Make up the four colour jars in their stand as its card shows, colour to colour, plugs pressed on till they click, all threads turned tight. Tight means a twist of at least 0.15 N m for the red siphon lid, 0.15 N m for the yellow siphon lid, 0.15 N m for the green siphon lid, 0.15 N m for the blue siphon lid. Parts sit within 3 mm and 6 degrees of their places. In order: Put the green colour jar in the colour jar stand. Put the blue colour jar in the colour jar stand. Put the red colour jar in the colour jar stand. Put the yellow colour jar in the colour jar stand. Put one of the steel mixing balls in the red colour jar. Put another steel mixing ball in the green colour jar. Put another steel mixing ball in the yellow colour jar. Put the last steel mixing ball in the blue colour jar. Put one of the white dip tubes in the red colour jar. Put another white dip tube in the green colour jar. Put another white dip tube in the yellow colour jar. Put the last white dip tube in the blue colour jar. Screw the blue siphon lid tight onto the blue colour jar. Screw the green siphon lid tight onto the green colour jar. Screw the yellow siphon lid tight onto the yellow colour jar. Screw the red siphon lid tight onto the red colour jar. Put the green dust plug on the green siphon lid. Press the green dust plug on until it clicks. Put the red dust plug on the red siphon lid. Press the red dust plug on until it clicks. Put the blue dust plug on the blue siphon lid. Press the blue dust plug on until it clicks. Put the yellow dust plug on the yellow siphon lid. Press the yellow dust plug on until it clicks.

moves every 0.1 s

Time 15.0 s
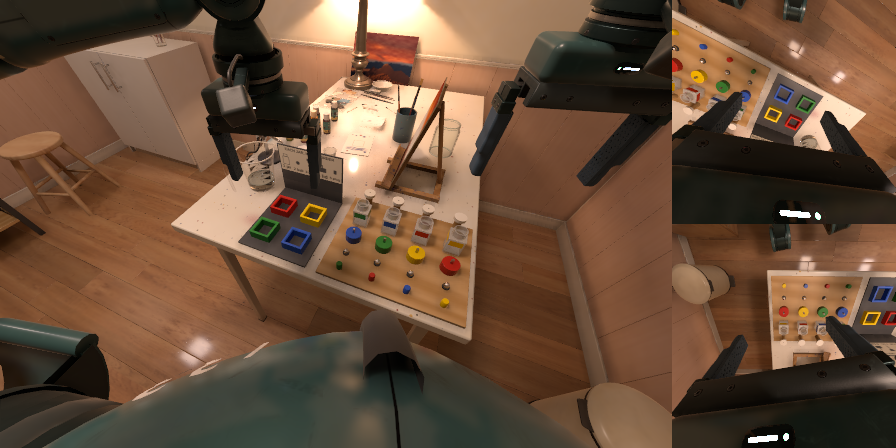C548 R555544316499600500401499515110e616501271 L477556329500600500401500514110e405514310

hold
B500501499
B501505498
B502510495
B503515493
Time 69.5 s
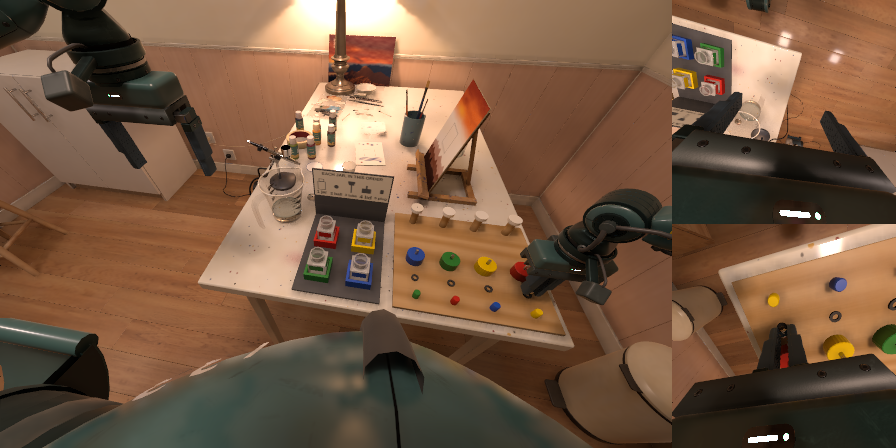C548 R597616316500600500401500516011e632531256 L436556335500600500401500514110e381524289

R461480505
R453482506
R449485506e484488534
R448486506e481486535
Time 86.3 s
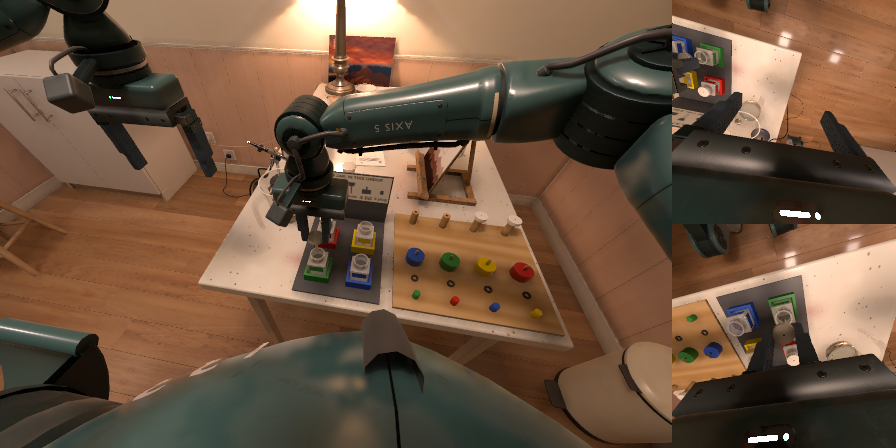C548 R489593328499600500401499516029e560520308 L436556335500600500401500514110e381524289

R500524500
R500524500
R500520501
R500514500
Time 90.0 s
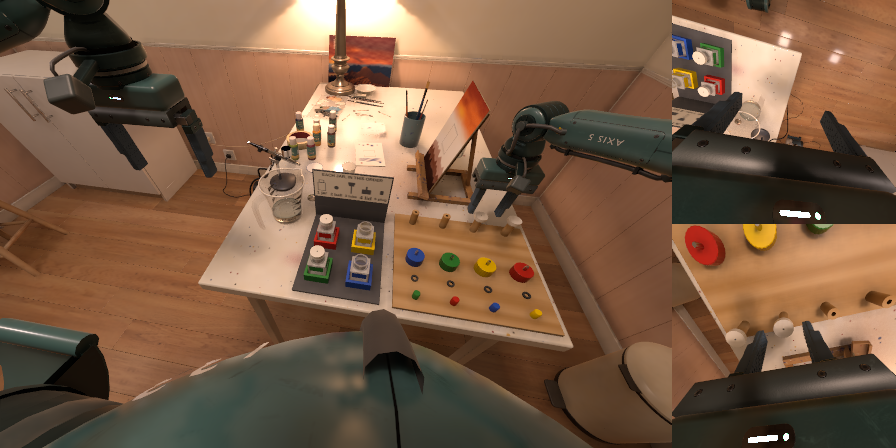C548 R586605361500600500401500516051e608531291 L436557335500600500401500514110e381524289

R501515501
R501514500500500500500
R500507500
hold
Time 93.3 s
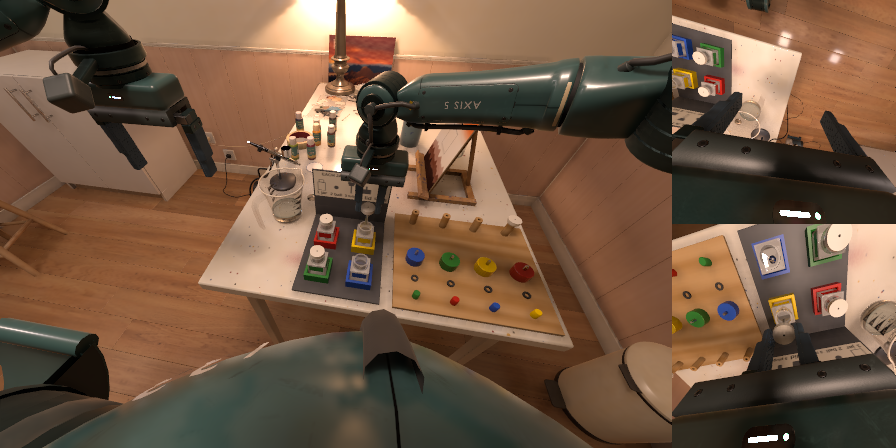C548 R515591347499600500401499516029e576520305 L436556335500600500401500514110e381524289

R501518501
R501524501
R500525500
R500520500501500500500
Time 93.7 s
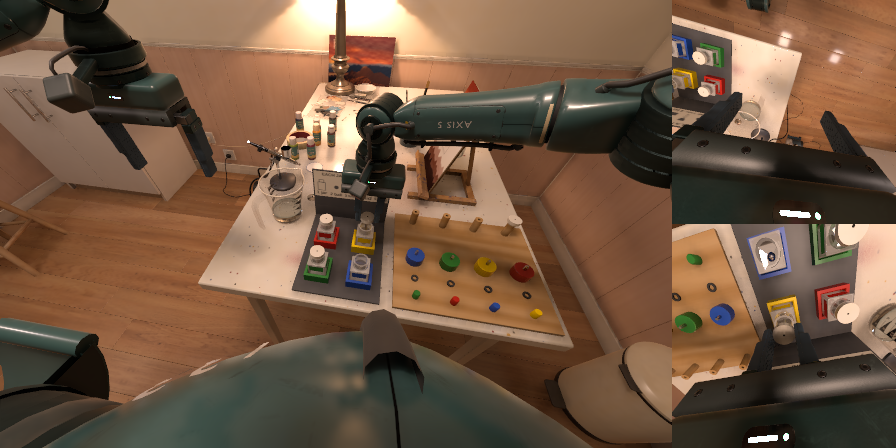C548 R515598348499600500401499516029e576525306 L436556335500600500401500514110e381524289

R500515500
R501508500
R500505500500500500512
R500501500
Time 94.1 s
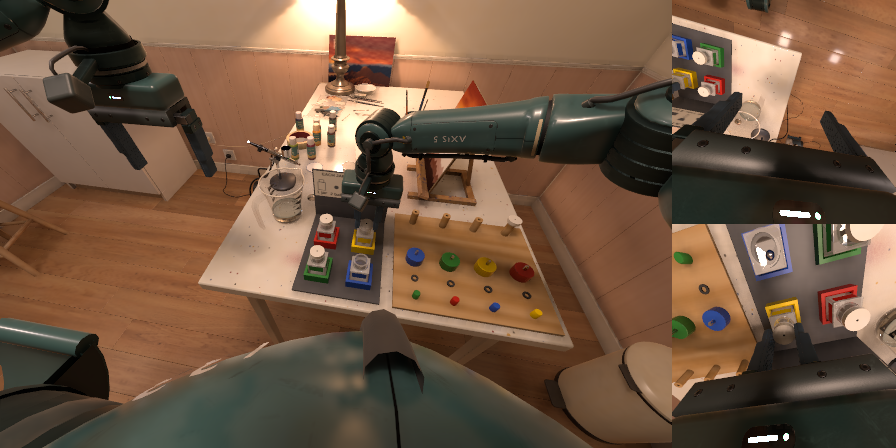C548 R515604347499600501401499516029e576527307 L436556335500600500401500514110e381524289

hold
hold
R500500500
R500495500
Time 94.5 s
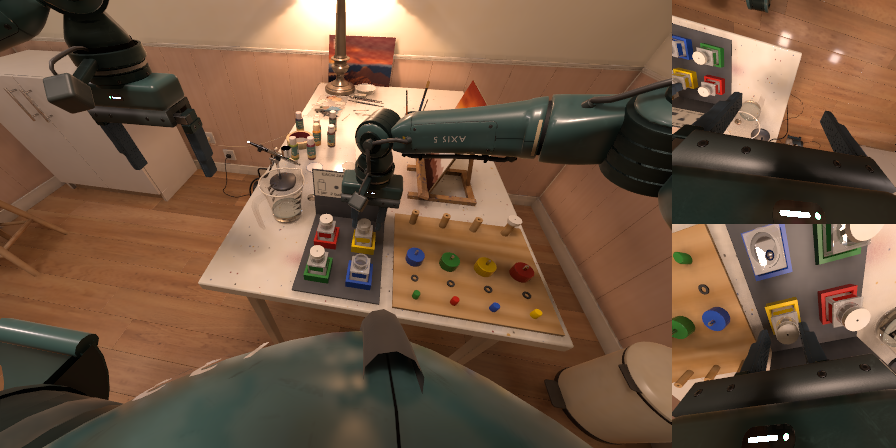C548 R515604347499600501401499516041e576527307 L436556335500600500401500514110e381524289

R502491500500500500510
R514488502
R529489503
R543492504
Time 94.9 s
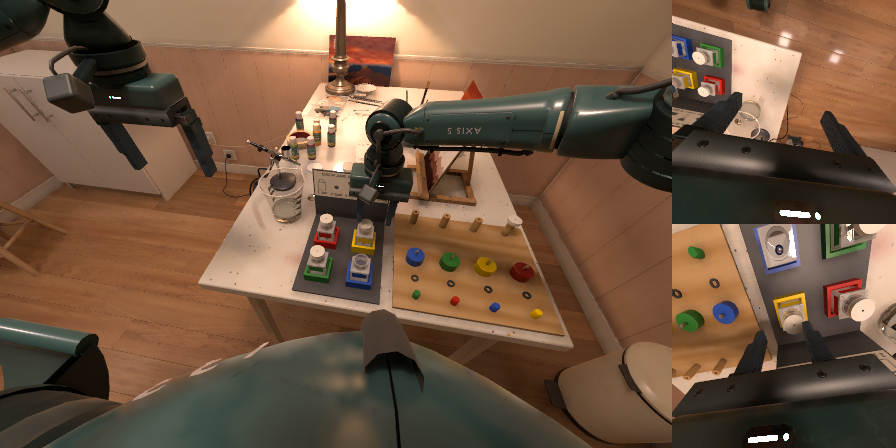C548 R521600348499600501401499516051e581524305 L436556335501600500401500514110e381524289

R550497504e534495486
R554500505e532498486
R554501505e532501484
R555502505e529501484
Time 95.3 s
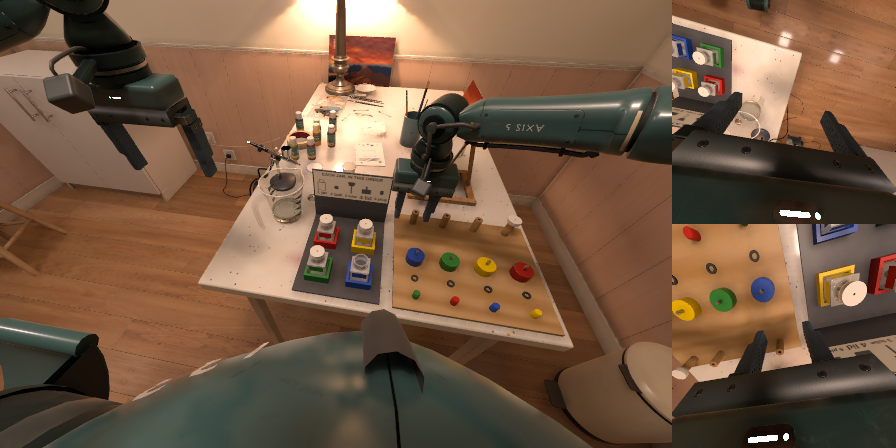C548 R542599351499600501401499516051e595524299 L436557335501600500401501514110e381524289

R554503505e526501484
R553503506500500499500e524504484
R554503505e522506485
R554504505e520506485
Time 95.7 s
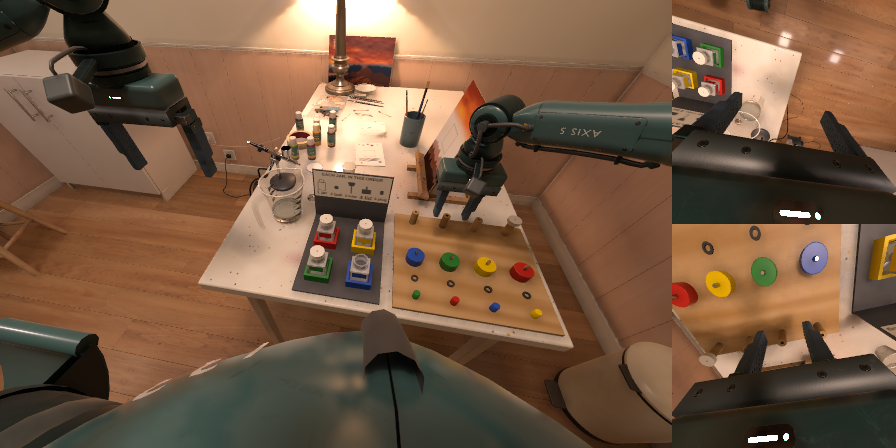C548 R562600353499600501401499516051e606525292 L436556335501600500401500514110e381524289

R554505505e517506487
R553506505
R553506505
R552506505
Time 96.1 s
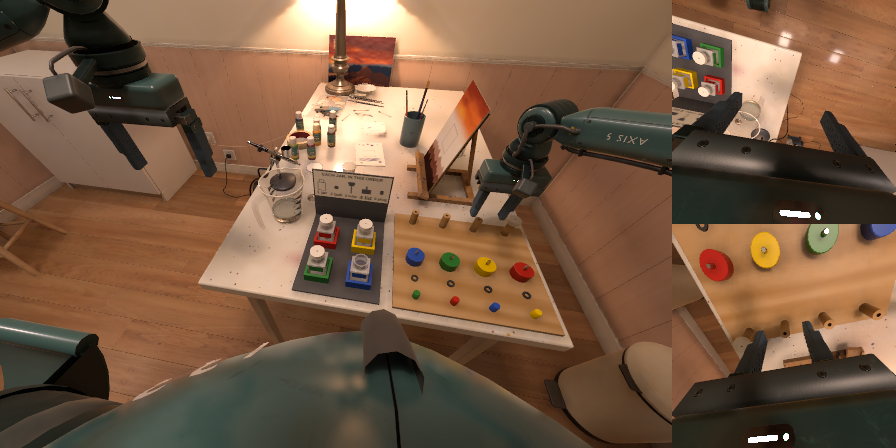C548 R587602356500600501401500516051e612528287 L436556335501600500401500514110e381524289

R548506505
R538506503
R527504502
R514502501
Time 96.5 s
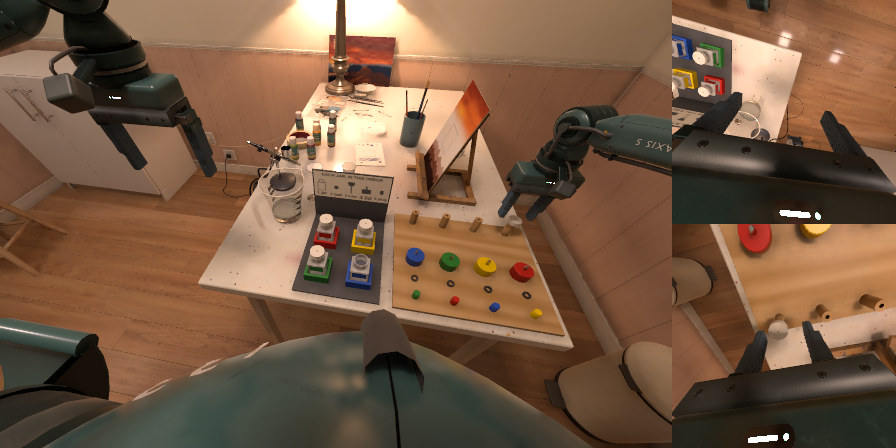C548 R604604358500600501401500515051e615531285 L436556335500600500401500514110e381524289

hold
hold
hold
R500508501500500500490
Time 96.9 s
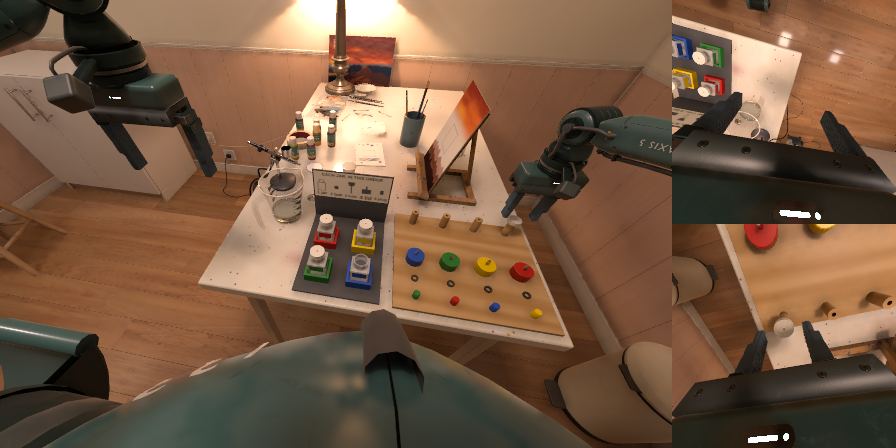C548 R605605358500600501401500516050e615531285 L436556335500600500401500514110e381524289

R500514502
R500513501
R499506501
R500502500
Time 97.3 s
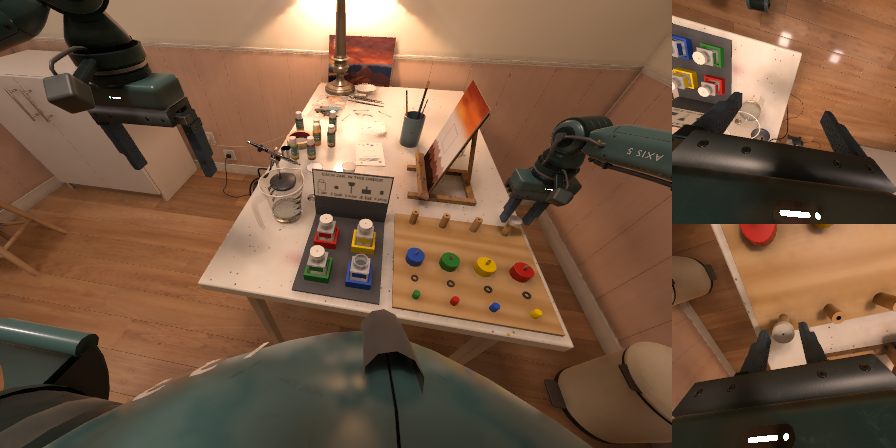C548 R605609359500600501401500515041e614534286 L436556335500600500401500514110e381524289

hold
R500500500500500500484
R500500500
hold
